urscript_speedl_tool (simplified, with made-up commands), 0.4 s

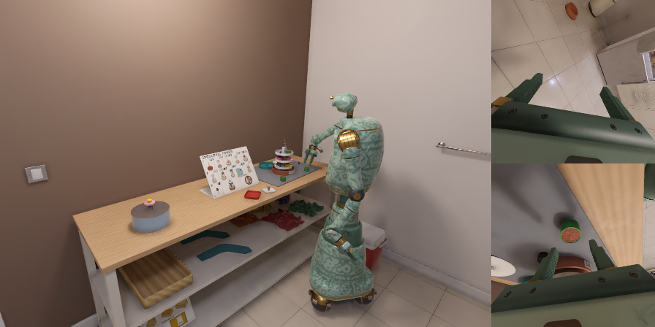R 524 681 2144, -31 94 -12, 38 1 -92, 60. L 666 1033 1331, 63 60 -49, -9 -57 -82, 110. Base. Camera 1621, 0 30 95, 100 0 0

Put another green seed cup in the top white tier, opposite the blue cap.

right: speedl(in_tool([0.010, -0.001, 0.005, -0.02, -0.01, -0.03]), a=5)
right: rq_move(117)
left: speedl(in_tool([0.000, 0.000, 0.000, 0.00, 0.00, 0.00]), a=5)
left: rq_move(0)
set_base([0.000, 0.000, 0.000])
